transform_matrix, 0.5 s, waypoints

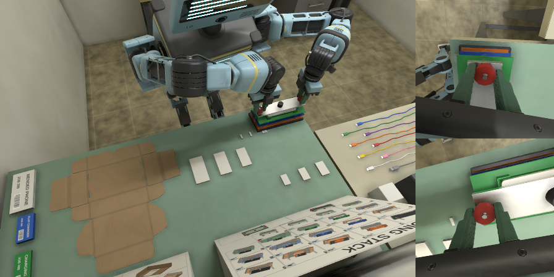R 354 112 96, 0 0 -100, 14 99 0, 27. L 382 301 97, 0 0 -100, 95 -32 0, 27. Base. Camera 817 -348 867, -47 23 -85, 44 90 0
right matrix: -0.990 0.144 -0.002 0.354 0.144 0.990 0.002 0.112 0.003 0.002 -1.000 0.096; gripper: 0.027
left matrix: 0.324 0.946 0.001 0.382 0.946 -0.324 -0.001 0.301 0.000 0.002 -1.000 0.097; gripper: 0.027
base: 0.000 0.000 0.000

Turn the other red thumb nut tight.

right matrix: -0.373 0.928 0.000 0.355 0.928 0.373 -0.014 0.110 -0.013 -0.005 -1.000 0.095; gripper: 0.022
left matrix: 0.996 0.089 -0.001 0.382 0.089 -0.996 -0.001 0.302 -0.001 0.001 -1.000 0.097; gripper: 0.022
